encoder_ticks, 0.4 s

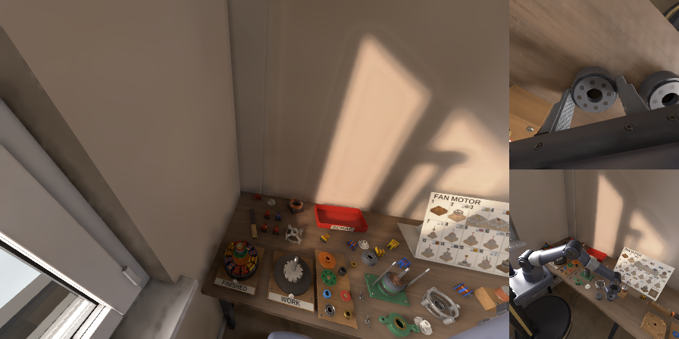R joints 58 70 47 0 62 -116, 390 -523 23, 0 0 -100, -85 53 0, 57. Torso joints 523. Base. Camera 24 178 764, 77 24 -59, 30 -95 0
2705,2849,2583,2049,2759,727,57,523,0,0,2048

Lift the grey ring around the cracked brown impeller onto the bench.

2705,2849,2582,2049,2760,722,70,523,0,0,2048
